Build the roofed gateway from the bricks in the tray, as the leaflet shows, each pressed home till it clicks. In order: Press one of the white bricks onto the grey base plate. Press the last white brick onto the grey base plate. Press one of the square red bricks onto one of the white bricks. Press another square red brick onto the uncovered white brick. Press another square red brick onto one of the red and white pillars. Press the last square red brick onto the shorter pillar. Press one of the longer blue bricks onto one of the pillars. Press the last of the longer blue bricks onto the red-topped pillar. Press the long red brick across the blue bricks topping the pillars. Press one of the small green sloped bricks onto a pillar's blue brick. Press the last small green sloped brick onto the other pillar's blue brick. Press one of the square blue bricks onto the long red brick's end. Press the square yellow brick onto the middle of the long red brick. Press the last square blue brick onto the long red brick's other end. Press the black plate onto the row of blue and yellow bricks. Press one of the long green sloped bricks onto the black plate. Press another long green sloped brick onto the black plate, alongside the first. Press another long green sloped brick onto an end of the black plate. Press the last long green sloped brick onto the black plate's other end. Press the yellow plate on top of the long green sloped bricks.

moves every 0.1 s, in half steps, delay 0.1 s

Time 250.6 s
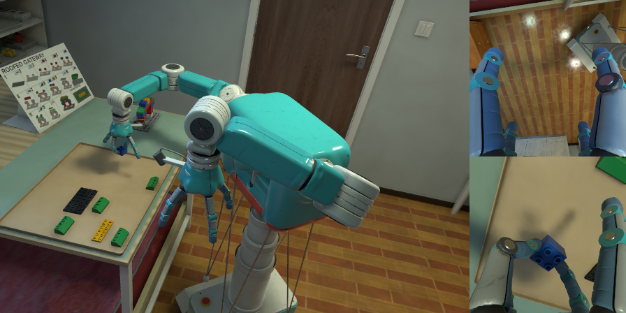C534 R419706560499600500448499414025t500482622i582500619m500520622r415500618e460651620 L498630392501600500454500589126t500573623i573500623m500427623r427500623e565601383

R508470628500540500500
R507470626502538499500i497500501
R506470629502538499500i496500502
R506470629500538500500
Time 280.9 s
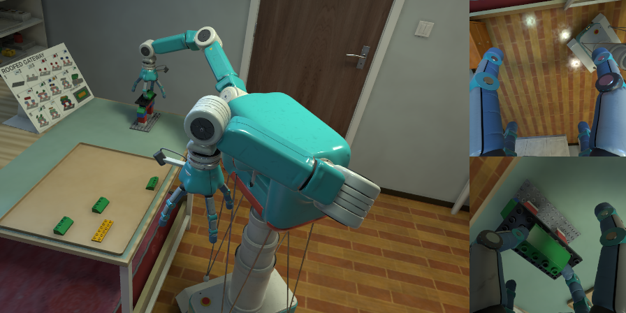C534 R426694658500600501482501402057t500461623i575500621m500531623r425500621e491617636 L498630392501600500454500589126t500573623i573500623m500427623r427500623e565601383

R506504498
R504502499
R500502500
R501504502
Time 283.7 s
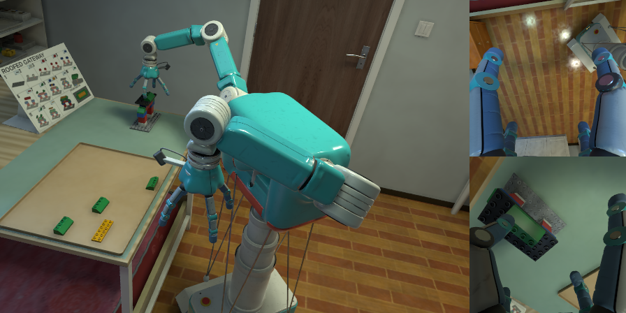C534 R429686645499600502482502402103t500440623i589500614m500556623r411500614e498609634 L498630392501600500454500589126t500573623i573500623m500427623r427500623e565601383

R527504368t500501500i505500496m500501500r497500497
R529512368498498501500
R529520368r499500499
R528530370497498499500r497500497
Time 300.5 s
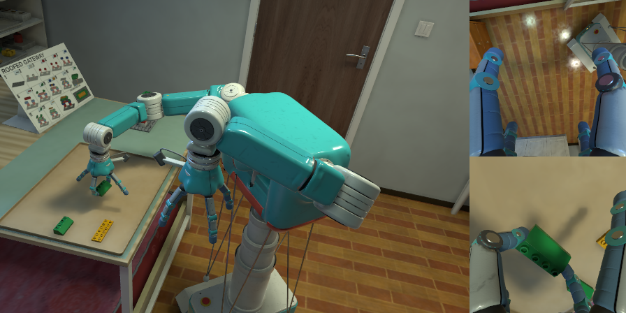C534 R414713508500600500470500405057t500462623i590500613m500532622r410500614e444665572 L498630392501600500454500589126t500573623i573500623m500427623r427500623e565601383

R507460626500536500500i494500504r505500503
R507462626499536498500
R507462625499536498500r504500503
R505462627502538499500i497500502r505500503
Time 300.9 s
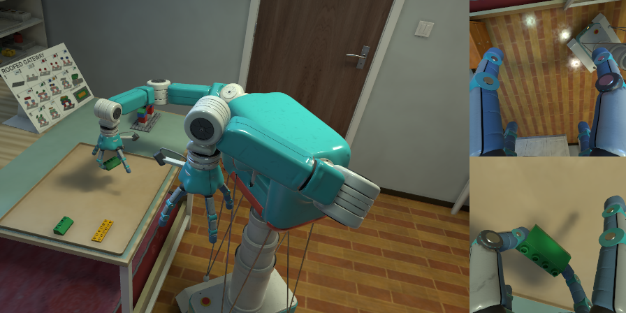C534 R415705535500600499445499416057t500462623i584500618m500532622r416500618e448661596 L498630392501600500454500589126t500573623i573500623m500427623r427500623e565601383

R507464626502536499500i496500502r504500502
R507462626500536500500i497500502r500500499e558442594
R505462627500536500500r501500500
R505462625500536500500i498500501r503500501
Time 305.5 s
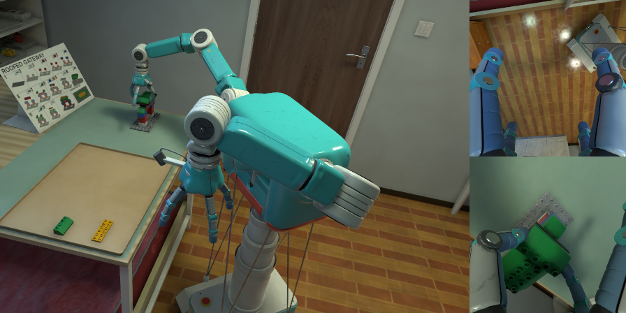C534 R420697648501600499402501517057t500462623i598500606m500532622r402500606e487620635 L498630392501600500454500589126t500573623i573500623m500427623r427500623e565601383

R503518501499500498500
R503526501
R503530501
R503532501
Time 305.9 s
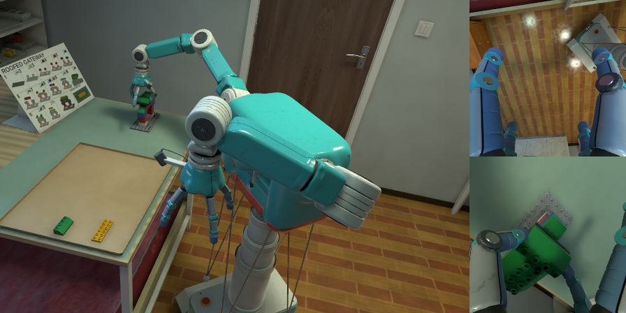C534 R420697648501600500402501517056t500462622i598500606m500532622r402500606e487620635 L499630392501600500454500589126t500573623i573500623m500427623r427500623e565601383

R503524501
R503510501
R503504501
R503502501
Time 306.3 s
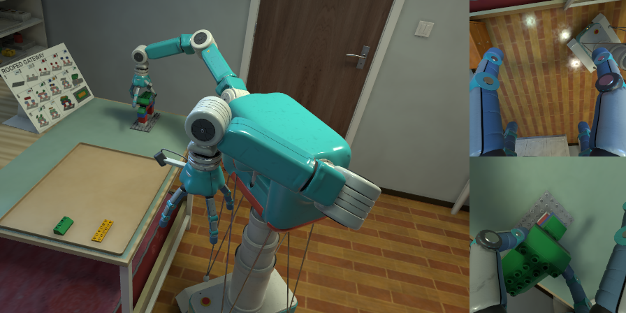C534 R420698648501600499402501517056t500461622i598500606m500531622r402500606e487621635 L499630392501600500454500589126t500573623i573500623m500427623r427500623e565601383

R503502501
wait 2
R503500501t500517496m500476492r499500499
R503498501t500501500m500499500r500500501
Rt500499500m500501500r500500501
R502494499t500498500m500502500
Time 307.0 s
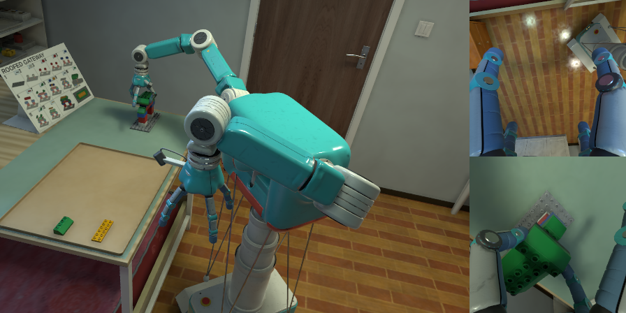C534 R420697648501600499402501517058t500460623i598500606m500532623r402500606e487620635 L498630392501600500454500589126t500573623i573500623m500427623r427500623e565601383

R502476499t500497500m500502500
R501456496500502500500t500492500i500500501m500511500
R499444473500508500500t500484500i499500501m500521500r501500500
R496446440500514500500t500482500i498500502m500523500
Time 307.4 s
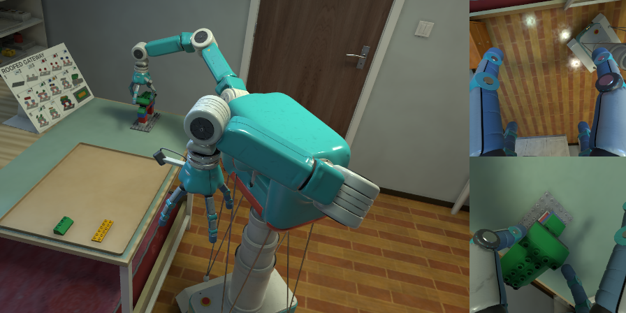C534 R420693647502600499402502518067t500456623i598500606m500536623r403500608e488618634 L498630392501600500454500589126t500573623i573500623m500427623r427500623e565601383

R495464405500524500500t500489500
R494484377500532500500t500496500r499500499
R492496365500534500500
R491502363500536500500r498500498
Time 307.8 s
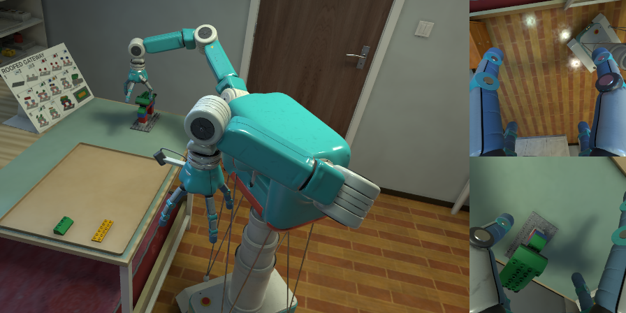C534 R419686628502600499406502534105t500440623i597500608m500558623r406500611e489615633 L498630392501600500454500589126t500573623i573500623m500427623r427500623e565601383

R492508365498536501500
R493512367498536501500r497500497
R494516365500536500500r498500498e435594488
R492520365501536502500
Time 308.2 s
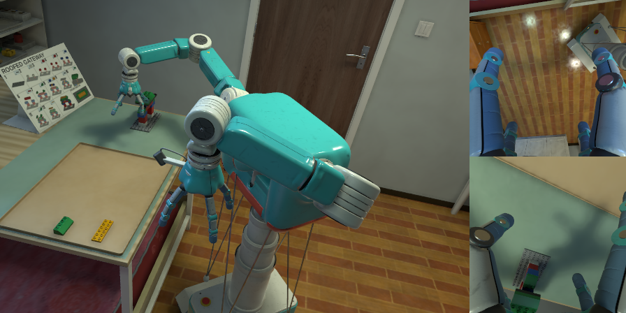C534 R418687599501600499418502557105t500440623i597500608m500559623r407500611e481628634 L498630392501600500454500589126t500573623i573500623m500427623r427500623e565601383

R492522365501536502500
R492524365500536500500r498500498
R493524367500536500500
R493524367500536500500r498500498
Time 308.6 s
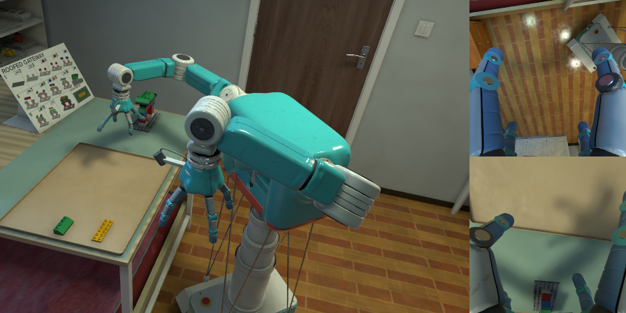C534 R416692570501600499435501576105t500440623i597500608m500559623r408500612e464647624 L498630392501600500454500589126t500573623i573500623m500427623r427500623e566601383

R495524367501536502500r498500498
R494524365499536503500
R495524367499536503500
R493524369500536500500
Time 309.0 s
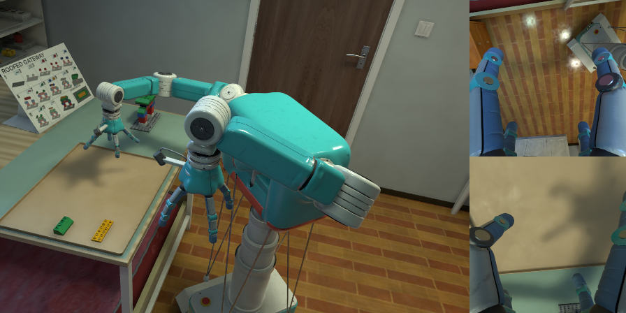C534 R414698541500600499458501591105t500440623i597500608m500559623r410500614e450658603 L498630392501600500454500589126t500573623i573500623m500427623r427500623e566601383

R493524367500536500500r496500497e472518381
R495522367501534502500
R495522367499534503500
R494526371499534503500r497500497
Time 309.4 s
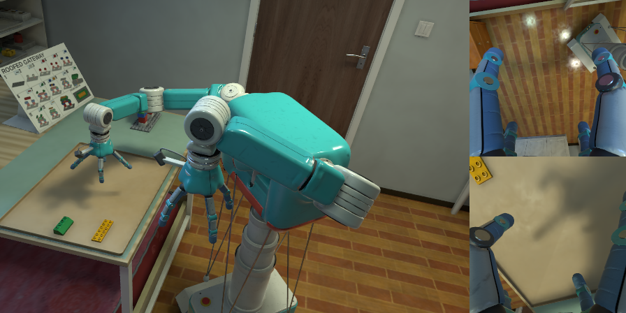C534 R412703512501600500483500599105t500440623i597500608m500559623r408500612e444662576 L498630392501600500454500589126t500573623i573500623m500427623r427500623e566601383

R493528386499536503500r497500497
R494528403501534502500r497500497
R496524427499528503500
R498520452499520503500
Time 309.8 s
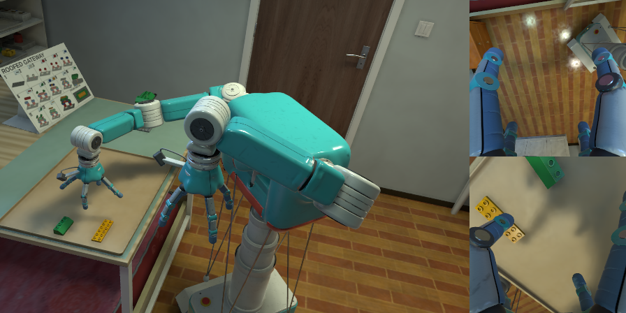C534 R411710487500600500509500600105t500440623i596500608m500559623r407500612e446663550 L498630392501600500454500589126t500573623i573500623m500427623r427500623e566601383

R500510475
hold
hold
hold
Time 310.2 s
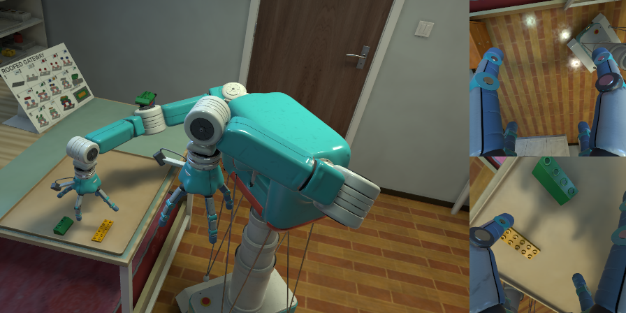C534 R411713480499600500518500598105t500440623i597500608m500559623r407500611e449663542 L498630392501600500454500589126t500573623i573500623m500427623r427500623e566601383

hold
R501498502 B509500500
B525500500
B537500500
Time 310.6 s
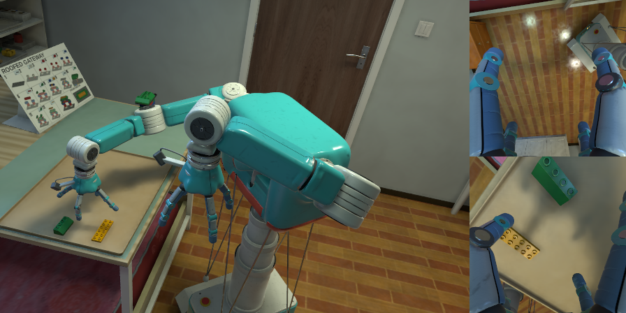C534 R410712480499600500518501598105t500440623i596500608m500559623r407500611e448663542 L498629392500600500454500589126t500573623i573500623m500427623r427500623e564601382

B541500502
B535500502
B523500504
hold
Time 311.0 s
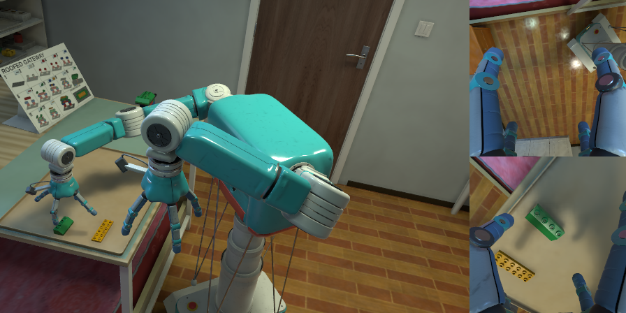C534 R394714473500600500519500598105t500440623i596500608m500559623r407500611e434663535 L481630385501600500455500589126t500573623i573500623m500427623r427500623e549601375

hold
hold
hold
hold
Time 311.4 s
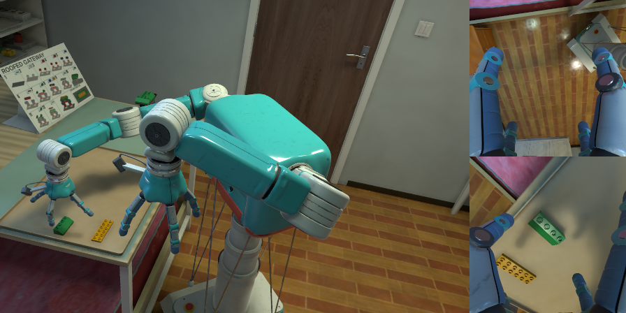C534 R393713472499600500518500598105t500440623i596500608m500559623r407500611e431663534 L481630384501600500454500589126t500573623i573500623m500427623r427500623e548601374

hold
R503496501500502500500
hold
hold
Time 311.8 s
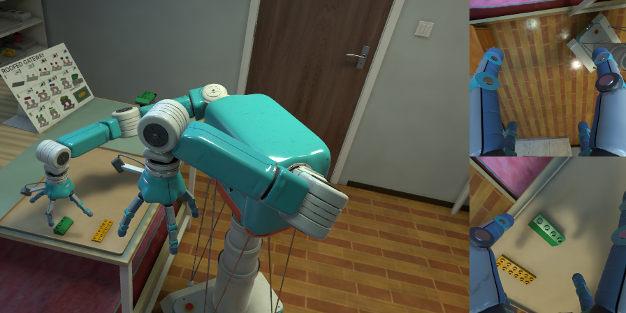C534 R393713472499600500518500598105t500440623i596500608m500559623r407500611e431663533 L481630384501600500454500589126t500573623i573500623m500427623r427500623e548601374

hold
R501528497500502500500t500509500m500490500r497500497
R501558496t500512500m500487500
R501564496t500511500m500487500
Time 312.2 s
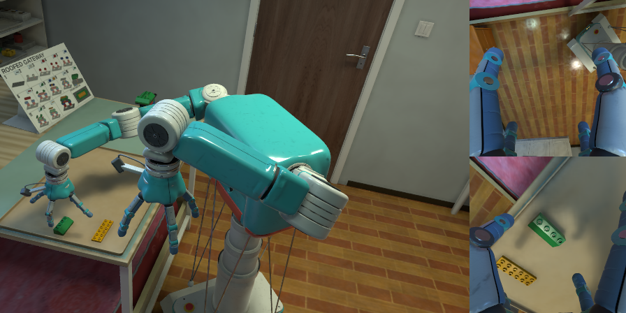C534 R393715471500600500519500598102t500442623i597500608m500558623r407500611e432664533 L481630384501600500454500589126t500573623i573500623m500427623r427500623e548601374

R499546498t500506500m500487500
R503528501500500500500t500504500m500488500
R501514502t500504500m500488500
Rt500506500m500488500
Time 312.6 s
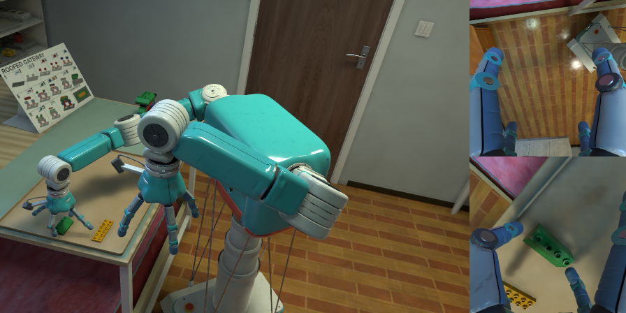C534 R393727471500600500520500598075t500453623i596500608m500541623r407500612e434669530 L481630384501600500454500589126t500573623i573500623m500427623r427500623e548601374

Rt500510500m500494500
Rt500512500m500495500
Rt500505499i499500501m500492498r497500497
Rt500514496i497500503m500473490r499500499
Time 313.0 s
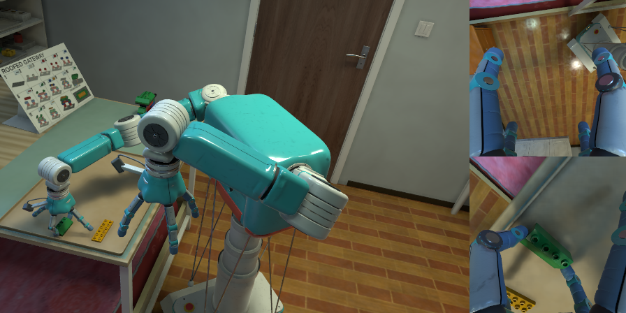C534 R393727471500600500520500598060t500461624i596500608m500534623r407500612e435669530 L481630384501600500454500589126t500573623i573500623m500427623r427500623e548601374

Rt500525491i495500504m500459478r501500501
Rt500530488i495500504m500458475r504500503
Rt500533487i495500504m500459475r504500503
Ri495500504r505500503
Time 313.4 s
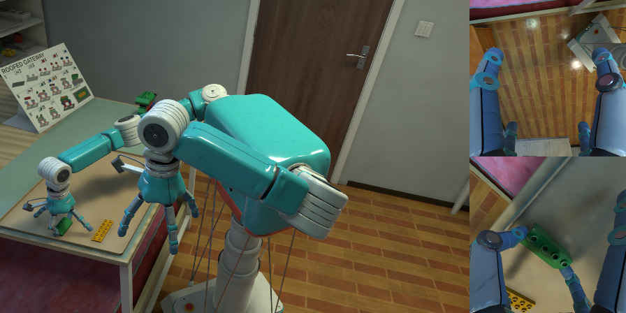C534 R393727471500600500520500598057t500460623i592500612m500531622r409500613e435669530 L481630384501600500454500589126t500573623i573500623m500427623r427500623e548601374

Rt500532487i495500504r505500503
Ri494500504r505500503
Ri494500504r506500503
R500484500i494500504r506500503
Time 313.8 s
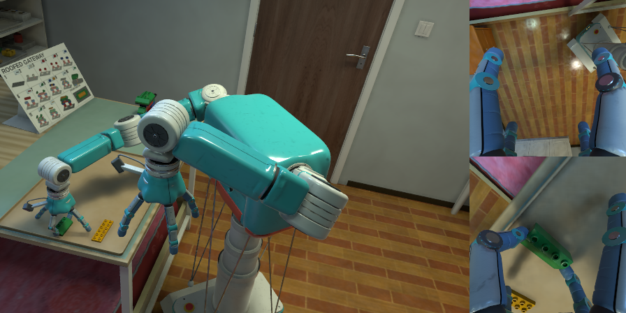C534 R393727471500600500520500598057t500461623i587500616m500531622r415500617e435669530 L481630384501600500454500589126t500573623i573500623m500427623r427500623e548601374

R500460500i494500503r506500503
R503438516500498500500i496500502r505500503
R510432547500492500500
R515442581500484500500i497500501r503500501e468496604
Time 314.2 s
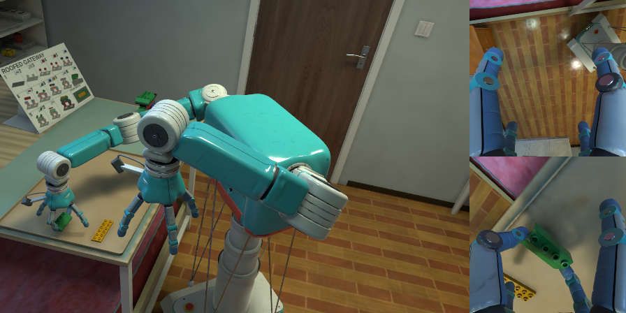C534 R393720472500600500519500598057t500461623i580500620m500531622r422500621e433667533 L481630383501600500454500589126t500573623i573500623m500427623r427500623e548601374

R518456610499478498500
R521470624501472497500
R522474628501470497500i498500501
R523474629499470498500
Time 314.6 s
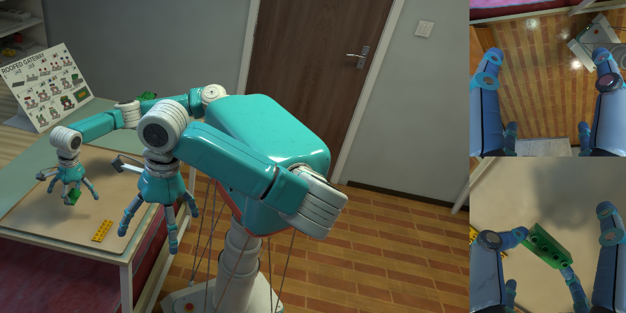C534 R396711493499600500504500600057t500461623i577500621m500531622r425500622e428667558 L481630384501600500454500589126t500573623i573500623m500427623r427500623e548601374

R522474628499472498500
R522476628499472498500
R522476628501472497500e535468621
R521474630502470499500
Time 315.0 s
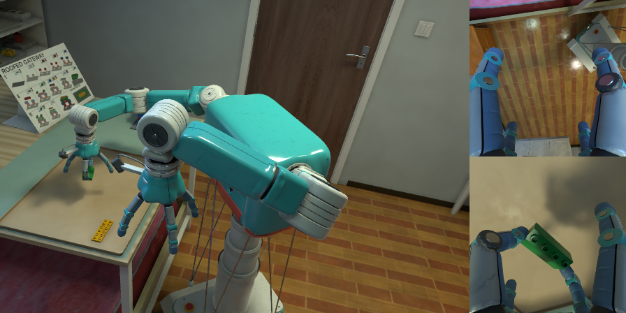C534 R400706520500600499483501598057t500461623i575500622m500531622r425500622e431666585 L481630384501600500454500589126t500573623i573500623m500427623r427500623e548601374

R520472628500470500500
R522474626499472498500
R522474628499472498500
R520474628499472498500
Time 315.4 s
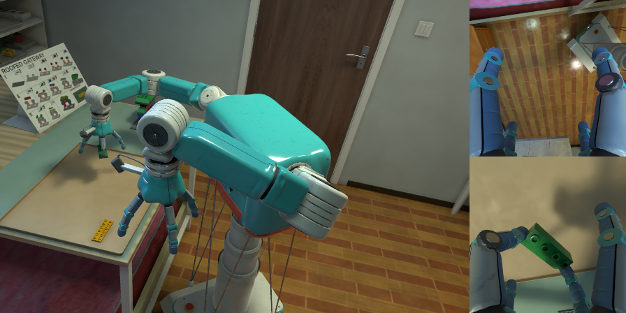C534 R405701548500600500462500592057t500461623i575500622m500531622r425500622e442655610 L481630384501600500454500589126t500573623i573500623m500427623r427500623e548601374

R520476628502472499500
R522476628502472499500
R522474626499472498500
R519472624500472500500e578338482
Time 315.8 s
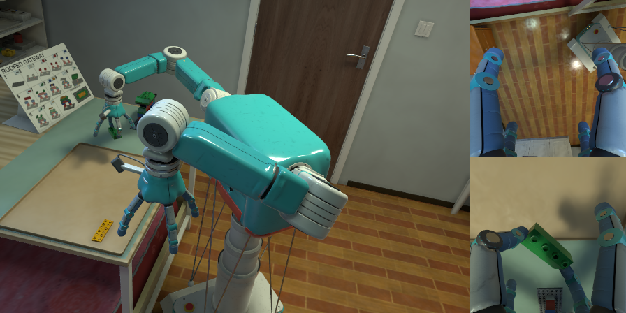C534 R409696575500600500443500582057t500461623i575500622m500531622r425500622e461634626 L481630384501600500454500589126t500573623i573500623m500427623r427500623e548601374

R520470626501472502500e568374470
R519470631500472500500e558418478 L502498499
R521472630500470500500e547452488
R521474630500470500500
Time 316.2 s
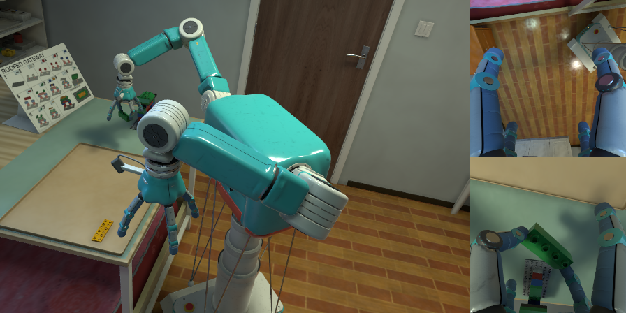C534 R413691602500600500427500569057t500461623i575500622m500531622r425500622e476606621 L481630383501600500454500589126t500573623i573500623m500427623r427500623e548601374

R522478628500470500500
R523482629502470499500
R522488628502470499500
R522490628502470499500
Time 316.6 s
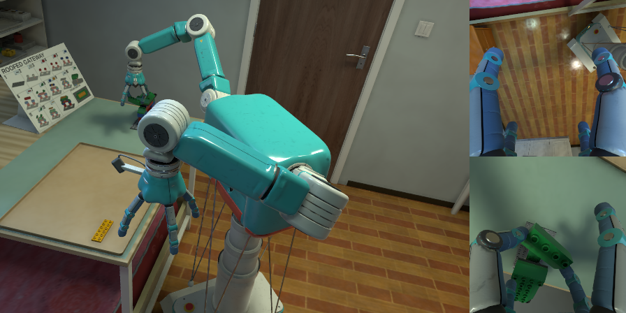C534 R418687630500600499414500551057t500461623i575500622m500531622r425500622e483603622 L481630384501600500454500589126t500573623i573500623m500427623r427500623e548601374

R520494628502470499500
R520500622499470498500
R518506610499472498500
R515510588502474499500
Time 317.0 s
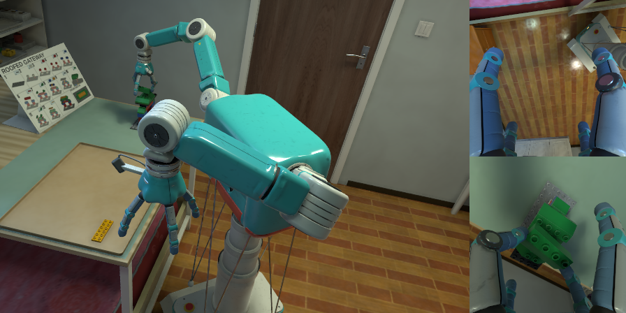C534 R422686657500600499405500532057t500461623i575500622m500531622r425500622e482608626 L481630384501600500454500589126t500573623i573500623m500427623r427500623e548601374

R512512568503478501500
R508508542503486501500
R504504518
hold
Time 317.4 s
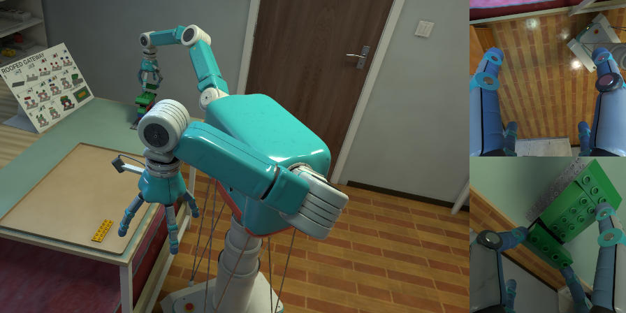C534 R424689672500600500401500517057t500461623i575500622m500531622r425500622e478615628 L481630384501600500454500589126t500573623i573500623m500427623r427500623e548601374

hold
hold
Ri513500493r488500494
Ri516500490r484500490
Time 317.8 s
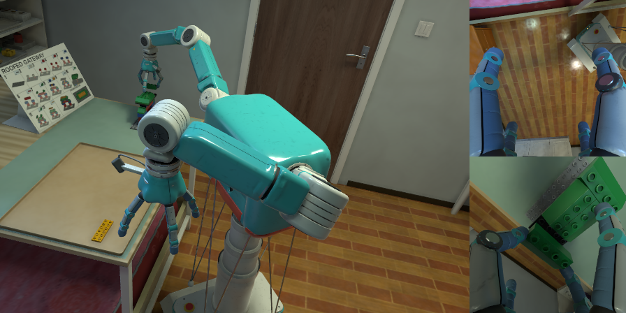C534 R425689673500600500401500517057t500461623i575500622m500531622r425500622e478615628 L481630384501600500454500589126t500573623i573500623m500427623r427500623e548601374

Ri515500490r484500490
Ri512500491r486500490
Ri510500492r490500492
hold
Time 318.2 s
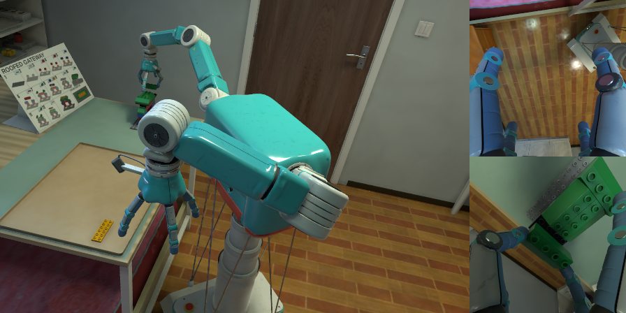C534 R425689673500600501401500517057t500461623i592500612m500531622r408500612e478615628 L481630384501600500454500589126t500573623i573500623m500427623r427500623e548601374

hold
Rr496500496
hold
hold
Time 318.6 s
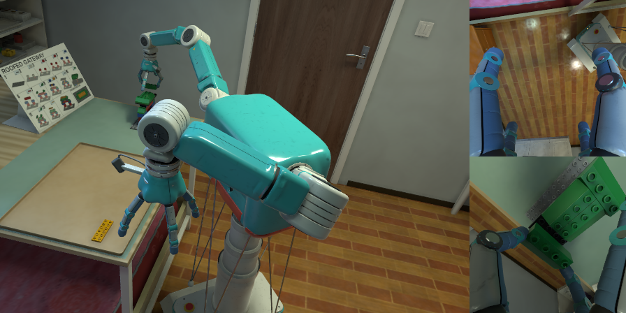C534 R425689673500600501401500517057t500461623i598500607m500531622r403500608e478615628 L481630384501600500454500589126t500573623i573500623m500427623r427500623e548601374

R498514501498500501500
R497530499496500501500
R498530501
R500516500
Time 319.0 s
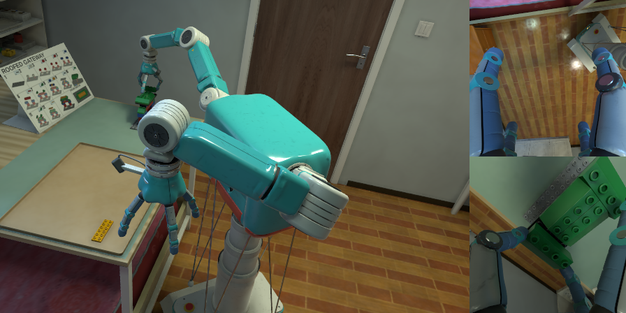C534 R424693672500600499401500517057t500461623i598500607m500531622r400500605e477617628 L481630384501600500454500589126t500573623i573500623m500427623r427500623e548601374

hold
R502500499
hold
hold
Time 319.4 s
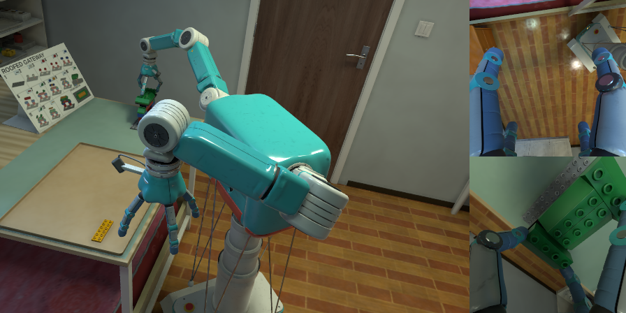C534 R424695672499600499401500517057t500461623i598500607m500531622r400500605e476618628 L481630384501600500454500589126t500573623i573500623m500427623r427500623e548601374

R502500499
R501502497497500499500
R499504498
R499504498
R500502500
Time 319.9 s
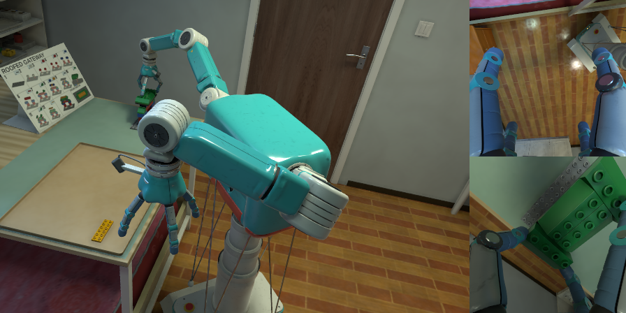C534 R424696672500600498401501517057t500461623i598500607m500531622r400500605e476618629 L481630384501600500454500589126t500573623i573500623m500427623r427500623e548601374

R500502500
R500508500
R503512501
R503520501
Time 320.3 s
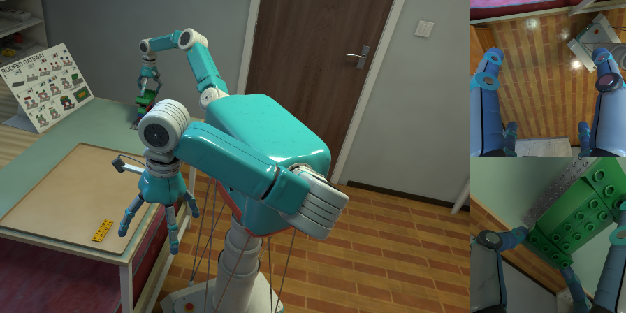C534 R424697672500600498401500517057t500461623i598500607m500531622r400500605e476619629 L481630383501600500454500589126t500573623i573500623m500427623r427500623e548601374

R500528500500500500500
R500532500
R500532500
R500522500
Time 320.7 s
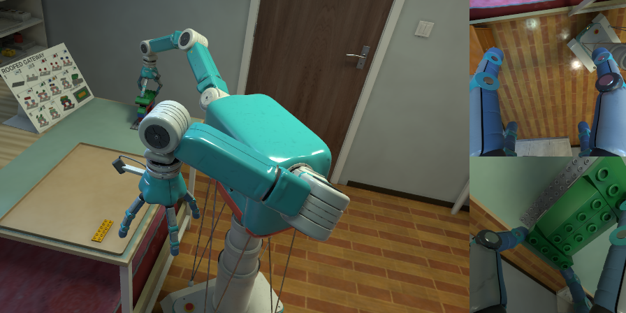C534 R424698672499600499401499517056t500461622i598500607m500531622r400500605e475619629 L481630383501600500454500589126t500573623i573500623m500427623r427500623e548601374

R502512499
R503506501
R501502502
hold
